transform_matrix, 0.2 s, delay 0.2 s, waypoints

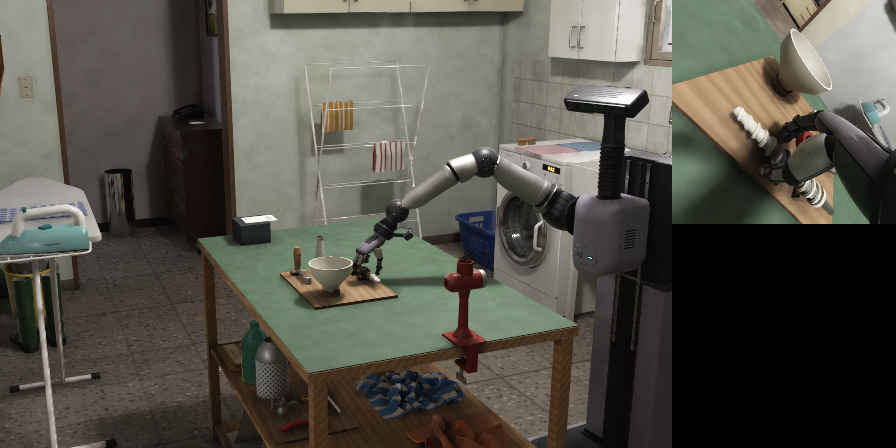R 625 -356 39, 0 0 -100, 100 -9 0, 44, tips 13 12 104, 20 68 105, 5 68 105, -9 34 55. Base. Camera 1717 1601 784, -43 -86 -26, -89 45 -1
matrix: 0.091 0.996 0.003 0.625 0.996 -0.091 -0.002 -0.356 -0.002 0.003 -1.000 0.039; gripper: 0.044; thumb: 0.013 0.012 0.104; index: 0.020 0.068 0.105; middle: 0.005 0.068 0.105; ring: -0.009 0.034 0.055
base: 0.000 0.000 0.000

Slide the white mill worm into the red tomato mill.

matrix: 0.092 0.996 0.000 0.625 0.996 -0.092 0.003 -0.356 0.003 0.000 -1.000 0.039; gripper: 0.032; thumb: 0.013 0.017 0.104; index: 0.020 0.064 0.105; middle: 0.005 0.065 0.105
base: 0.001 0.001 0.000
